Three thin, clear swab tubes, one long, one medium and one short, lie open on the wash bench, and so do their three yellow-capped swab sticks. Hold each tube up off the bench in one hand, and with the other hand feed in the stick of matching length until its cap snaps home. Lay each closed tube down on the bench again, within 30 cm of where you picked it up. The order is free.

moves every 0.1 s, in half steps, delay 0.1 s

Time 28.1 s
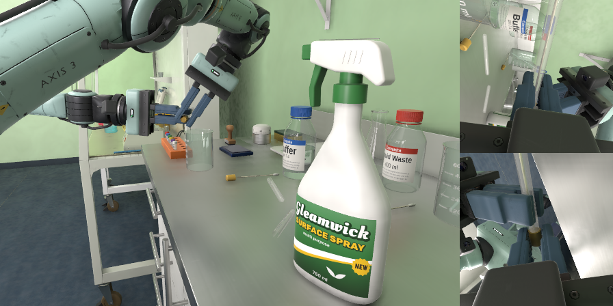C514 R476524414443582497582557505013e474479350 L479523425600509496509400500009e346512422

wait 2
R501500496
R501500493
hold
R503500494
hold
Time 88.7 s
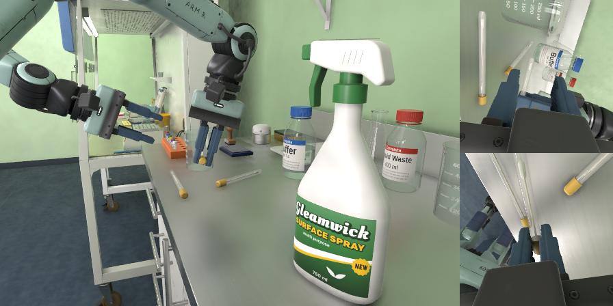C514 R491544398478598500598522501013e450462352 L460527420584540536538409514040e347464398

R602574412495570455500
R575572436493552466500
R545562463495532479500
R522542482497516489500
R510526492
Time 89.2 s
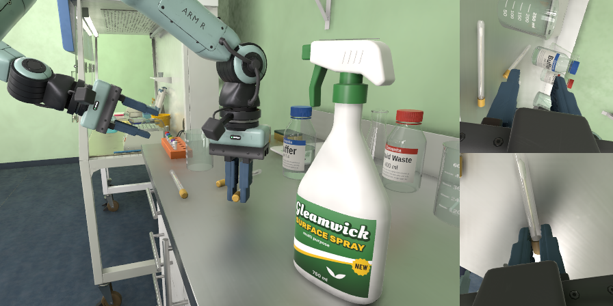C514 R505557386499600501595501468013e449462352 L459526422584541536538409514040e346463397

R503514497
R500506500500500500513
hold
hold
hold
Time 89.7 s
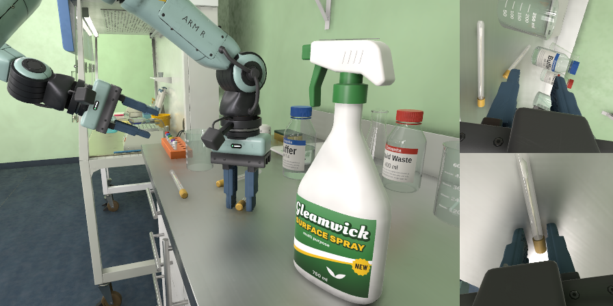C514 R505558386500600500594500467026e449462352 L459526422584540536538409514040e346463397

hold
hold
hold
hold
hold
R500486500
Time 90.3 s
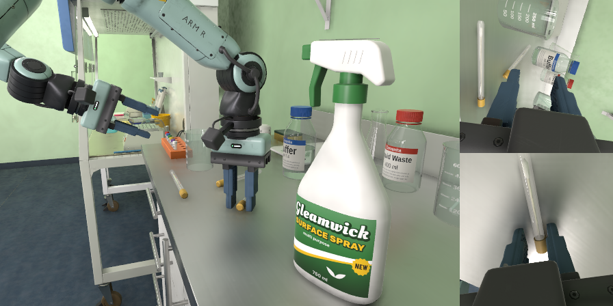C514 R505558386500600500594500467026e449462352 L459526422584540536538409514040e346463397

R503466497500500500505
R509430490e490478475
R522400479500500500509e491470462
R537384463
R549384453
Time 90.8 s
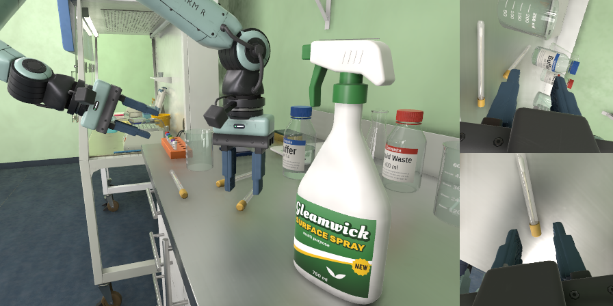C514 R507548384500600501595500467040e448459349 L459526422584540536538409514040e346463397

R546404455
R534430466
R519460479
hold
hold
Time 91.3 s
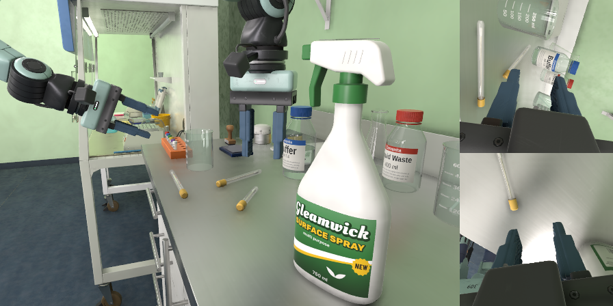C514 R514532377500600501595500467040e450455341 L459526422584540536538409514040e346463397

hold
hold
hold
hold
hold
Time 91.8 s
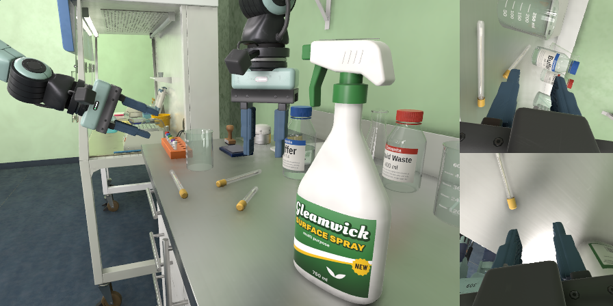C514 R514531377500600500594500467040e450455341 L459526422584540536538409514040e346463397

hold
hold
hold
hold
hold
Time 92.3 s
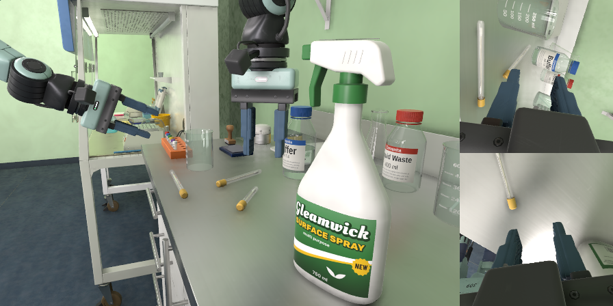C514 R514531377500600500594500467040e450455341 L459526422584540536538409514040e346463397

done
